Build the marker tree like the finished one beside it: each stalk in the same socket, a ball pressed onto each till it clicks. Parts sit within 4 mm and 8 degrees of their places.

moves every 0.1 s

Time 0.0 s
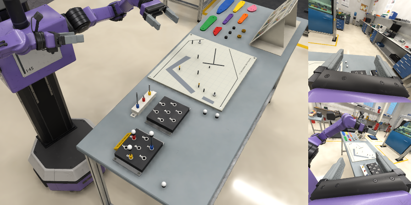C549 R425671485584525549555460426094e314652405 L513672508562518424425488435094e447715607

L500500500500500500460
L499502500501500501460
L498506499502500502460
L495514497504499504475
L492523495507498506500
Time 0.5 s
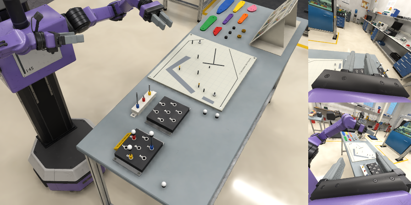C549 R425671485584525549555460426094e314652405 L512675507562523425426488434030e447715607

L489533493510497509500
L486541492513497512500
L484546492515497513500
L483549492515497514500
L483549492515496514500
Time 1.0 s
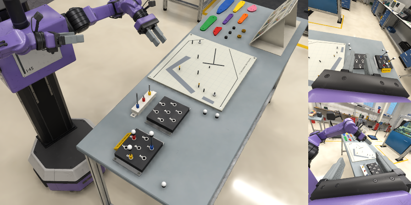C549 R425671485584525549555460426094e314652405 L506696504559549436431489428030e448711608

L482549492515496515500
L482548492516496515500
L482548492516496514500
L482548492515497514500
L481548493515497514500
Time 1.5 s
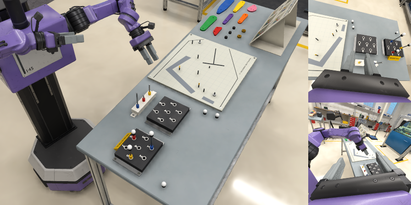C549 R425671485584525549555460426094e314652405 L497719500548576455438493422030e455702604

L481547493515497515500
L481546493515496514500
L483545493515496513500
L485544493513497512500
L490539493510498510500
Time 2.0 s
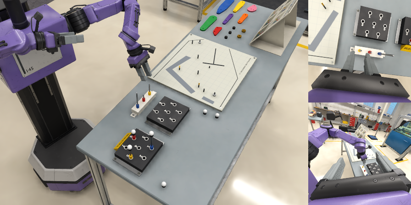C549 R425671485584525549555460426094e314652405 L489740497532592477444499417030e465693594

L496534494506499506500
L501525496503499503500
L502517497
L502509498
hold
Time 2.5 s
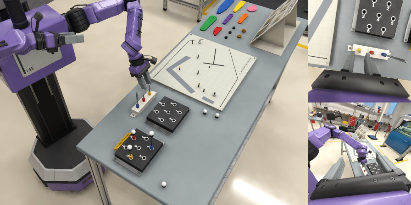C549 R425671485584525549555460426094e314652405 L489750495528594482445500417030e469690589

hold
hold
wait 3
L501503500
L503507499
L505515498
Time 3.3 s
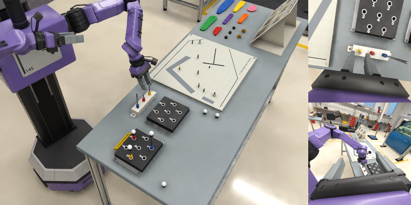C549 R425671485584525549555460426094e314652405 L490752495528594481445500417030e469691589

L506520497
L506521497
L505517497
L504513498
L502508498
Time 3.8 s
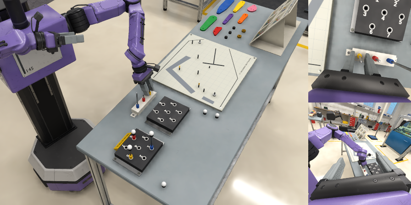C549 R425671485584525549555460426094e314652405 L492760494528594481445500417030e471690586

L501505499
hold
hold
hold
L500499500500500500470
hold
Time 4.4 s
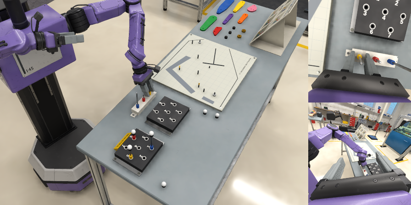C549 R425671485584525549555460426094e314652405 L493761493528594481445500417028e471690585

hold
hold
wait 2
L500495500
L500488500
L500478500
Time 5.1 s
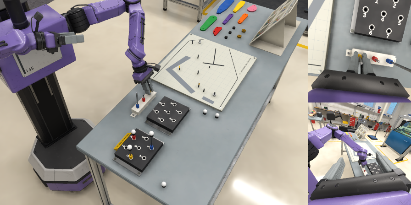C549 R425671485584525549555460426094e314652405 L493758493528594481445500417013e471690586

L500471498500501500500
L504474488500502500500
L508482475500503500500
L514489460500505500500e517486461
L518493449500507500500e518486451
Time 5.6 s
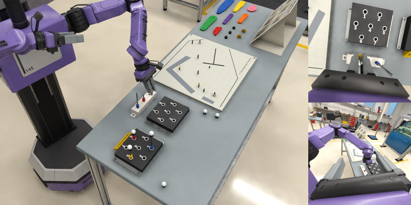C549 R425671485584525549555460426094e314652405 L496748483527594480441500420013e474686579

L520495443500508500500
L520495441499508499500
L519495443499507499500
L518497448499507499500
L514505460499506500500
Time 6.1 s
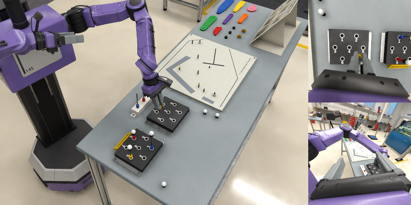C549 R425671485584525549555460426094e314652405 L505747457524594478431500427013e479681553

L510513473
L506516487
L503513496
L501507500
hold
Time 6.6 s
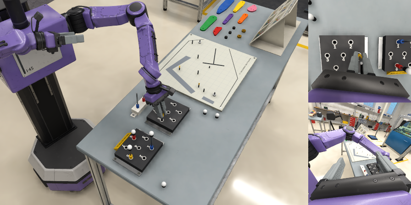C549 R425671485584525549555460426094e314652405 L507752452524594476430500429013e479683546

hold
hold
L500500500
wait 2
L499503500
L499506500
L499508500
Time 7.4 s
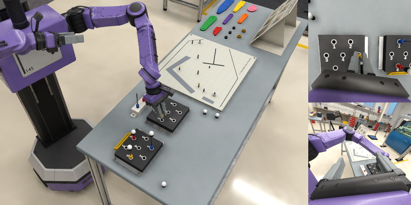C549 R425671485584525549555460426094e314652405 L507754452524594476430500428013e479683546

L500509500500501500500
L500511500
L500512500
L500512500
L500508500
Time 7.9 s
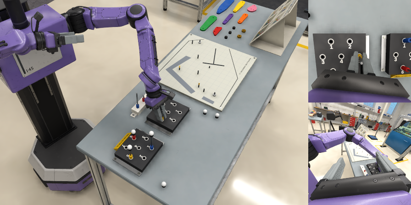C549 R425671485584525549555460426094e314652405 L507759452524594476429500429013e480685545

L500504500
hold
hold
hold
L500501500500500500517
hold
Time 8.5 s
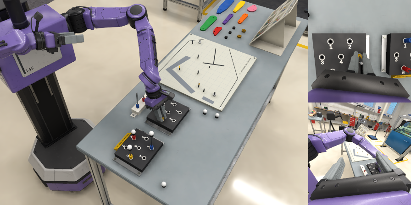C549 R425671485584525549555460426094e314652405 L507759452524594476429500429027e480686545

hold
hold
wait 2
L498495501
L497489503
L494479506
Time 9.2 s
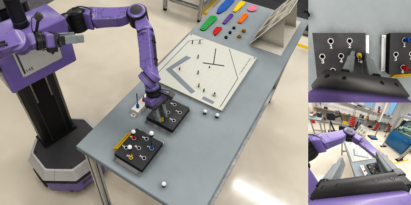C549 R425671485584525549555460426094e314652405 L506758452524594476429500429030e480685546

L490469510
L481462516
L473459521499501499500
L466460526
L463462528499502498500
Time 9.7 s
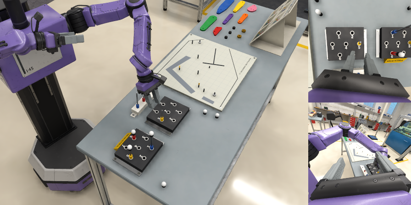C549 R425671485584525549555460426094e314652405 L497741460525593474429500430030e478678557

L462464529499502498500
L462468528499502499500
L465481526499501499500
L468497524499501499500
L475521519
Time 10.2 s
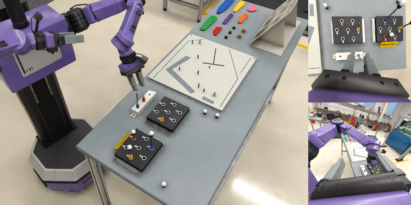C549 R425671485584525549555460426094e314652405 L480730473527592471427500431030e475677572

L481540514500501500500
L489548507
L495547502
L502542496
L506537493e506511490
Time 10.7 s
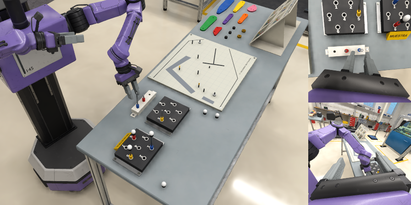C549 R425671485584525549555460426094e314652405 L476749476527592471427500432030e476683573

L508530492
L506524493
L505517495
L503511496
L502506498
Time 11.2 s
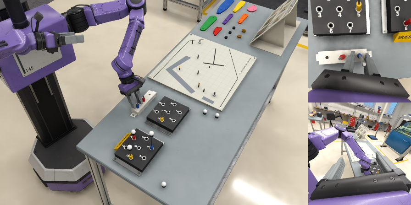C549 R425671485584525549555460426094e314652405 L478760473527592471427500432030e478686568

hold
hold
hold
hold
L500499500500500500470
hold
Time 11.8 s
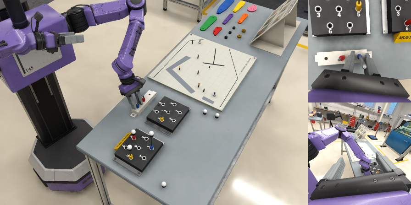C549 R425671485584525549555460426094e314652405 L479761473527592471427500432021e478686568

L500500500
hold
L499498500
L499493500
L500484500
L500475500
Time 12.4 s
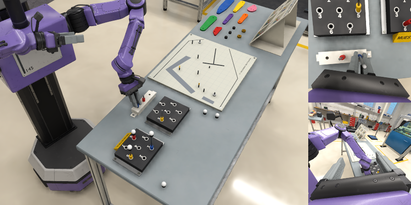C549 R425671485584525549555460426094e314652405 L479758473527592471427500432013e477685568

L505472499
L514477497500499500500
L528485494500497500500
L542491492500495500500
L552494490500494500500
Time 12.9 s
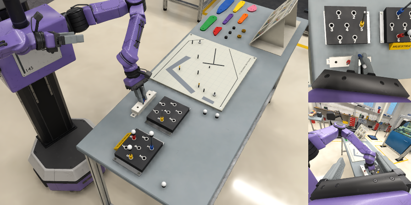C549 R425671485584525549555460426094e314652405 L488749471528592472429500430013e477683569

L557496490500493500500
L558496489500493499500
L559496489499493499500
L557495489499493499500
L553497490499493499500
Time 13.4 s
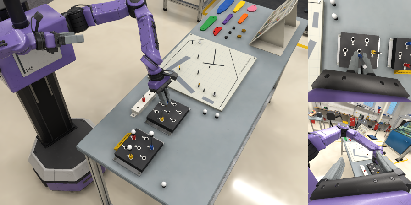C549 R425671485584525549555460426094e314652405 L515747466530592475437500422013e479682560

L543502492500495499500
L530511494500497499500
L517516497500498499500
L507515499
L502509500
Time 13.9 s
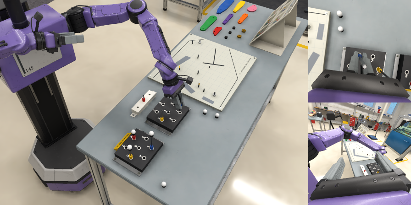C549 R425671485584525549555460426094e314652405 L528751463532592477441500419013e480684552

L500504500
hold
hold
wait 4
L500503500
L500506500
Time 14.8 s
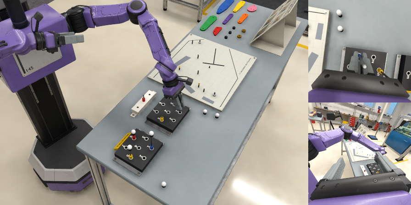C549 R425671485584525549555460426094e314652405 L528753463533592477442500419013e480684552

L499509500
L499509500
L500511500
L500512500
L500511500
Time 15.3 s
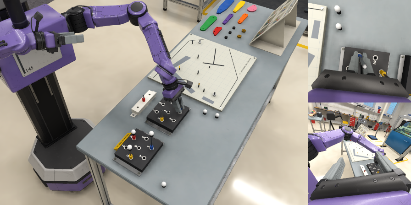C549 R425671485584525549555460426094e314652405 L528758463532592477442500419013e480686551

L500508500
L500505500
hold
hold
hold
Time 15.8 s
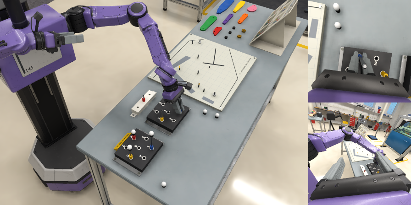C549 R425671485584525549555460426094e314652405 L528759463533591476442500419013e480687551

L499502501500500501517
hold
L500501500500500500500
hold
hold
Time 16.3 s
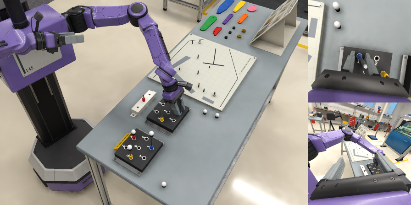C549 R425671485584525549555460426094e314652405 L528760463532592477442500419030e480687551

hold
L498495501
L496490503
L493480506
L487473509
L475473514501501501500
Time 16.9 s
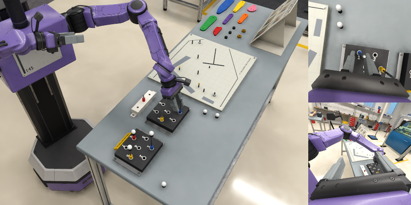C549 R425671485584525549555460426094e314652405 L526754465533592476442500419030e480684555

L463478519501502502500
L453487523502502502500e494499533
L448493525502503502500
L446496526502503503500
L446496526502503503500
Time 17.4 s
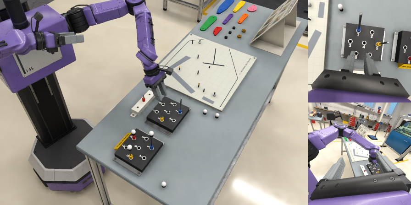C549 R425671485584525549555460426094e314652405 L505747475530593477438500421030e477683570

L448497524502503503500
L452499522502503503500
L461505517502502502500
L472512512502502502500
L487522504
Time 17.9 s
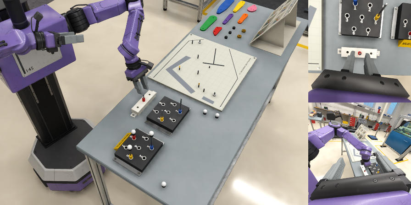C549 R425671485584525549555460426094e314652405 L485748485526594478435500424030e473685580

L498529498
L504529495
L505524495
L504516497
L503511498
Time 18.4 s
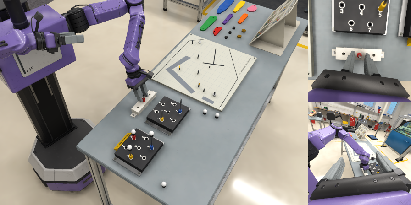C549 R425671485584525549555460426094e314652405 L485760483525595479435500424030e475687576

L502506499
hold
hold
hold
hold
L500499500500500500470
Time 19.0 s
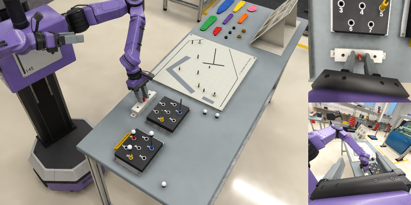C549 R425671485584525549555460426094e314652405 L486761483525595479435500424030e475687576

hold
L500500500
hold
L500498500
L500494500
L500485500
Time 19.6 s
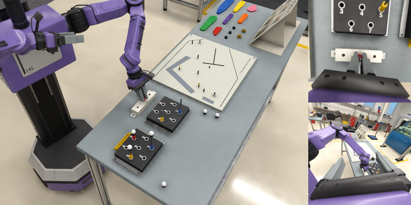C549 R425671485584525549555460426094e314652405 L486760483525595479435500424013e475687576

L499477500
L504473498500499500500
L512475496
L524481493500498500500
L536488489500497500500
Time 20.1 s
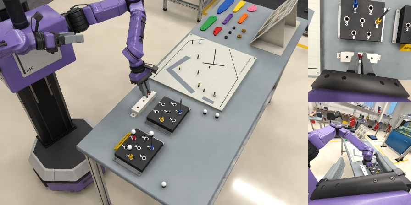C549 R425671485584525549555460426094e314652405 L491749481525595479436500423013e475684576

L543492487500496500500
L544495487500495500500
L537500489
L525510492500497499500
L514515496
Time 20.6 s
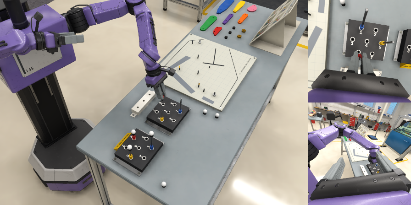C549 R425671485584525549555460426094e314652405 L508750476526595481441500419013e477682568

L506514498
L502509500
hold
hold
hold
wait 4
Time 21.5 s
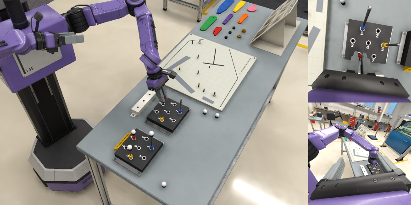C549 R425671485584525549555460426094e314652405 L509753476527595481441500419013e477683567

L499503500
L499506500
L499509500
L500509500
L500511500
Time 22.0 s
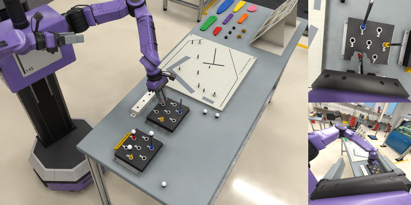C549 R425671485584525549555460426094e314652405 L509756476527594481441500419013e478684566

L500512500
L500511500
L500508500
hold
L500502500
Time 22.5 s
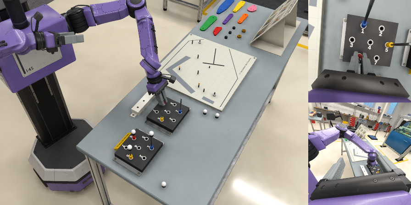C549 R425671485584525549555460426094e314652405 L509759476527594481441500419013e478685565

hold
hold
L500502500500500500517
hold
hold
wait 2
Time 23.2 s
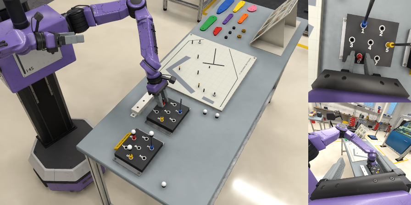C549 R425671485584525549555460426094e314652405 L509760476527594481441500419030e478685565

hold
hold
L500496500
L500489500
L500478500
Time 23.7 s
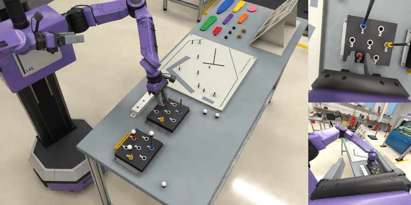C549 R425671485584525549555460426094e314652405 L509758476527594481441500419030e478684566

L502469498e498494505
L511462493e500493496
L521459487e501489487
L531460480499500500500
L536462477499499499500
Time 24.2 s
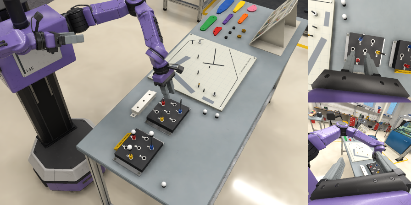C549 R425671485584525549555460426094e314652405 L518740470527594480441500419030e478680562

L536466477
L532470479
L526475483499500499500
L521480487
L515487491
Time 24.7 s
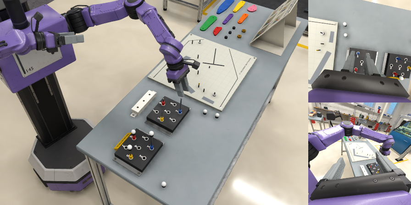C549 R425671485584525549555460426094e314652405 L530728462528594480442500419030e478675549

L510492494
L505496497500500499500
hold
hold
hold
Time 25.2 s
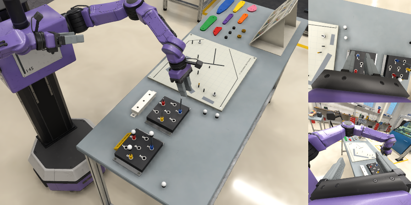C549 R425671485584525549555460426094e314652405 L533726461528594480442500419030e478675546

B501500496
B505500485
B510500468
R500500497 L499500497 B515499452
L499501495 B518499440
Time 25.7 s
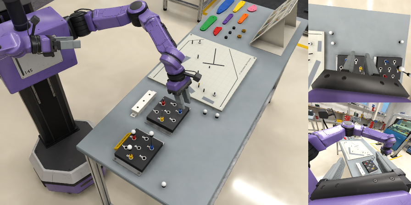C549 R424671477587525542548460422094e307652406 L530726443527594477435500424030e482675533

B520499434
B521499432
R499500501 B521499434
B519499440
B515499450
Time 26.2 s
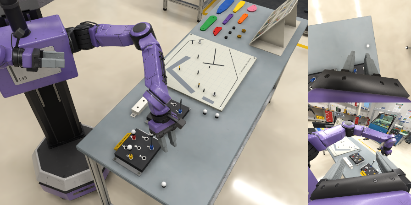C549 R418671451595525519528460413094e287652412 L512726392520594472419500442030e487675491

B511499464
B506500481
L501498503
R502499503 L502499504
hold
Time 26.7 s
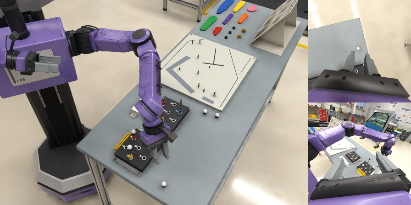C549 R415671445596525513522460411094e281652414 L505726380518594470415500448030e487675480

R500500500
hold
L500500499
hold
hold
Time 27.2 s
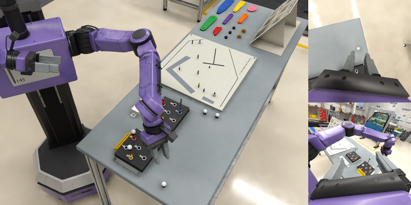C549 R415671444596525513522460411094e281652414 L505726380518594470415500448030e487675480

hold
hold
L500504500
L499509501
L499518501
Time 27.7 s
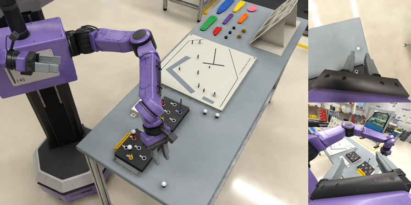C549 R415671444596525513522460411094e281652414 L505727380518594470415500448030e488675480

L499527501
L499537502
L499544502
L500545501
L500542498
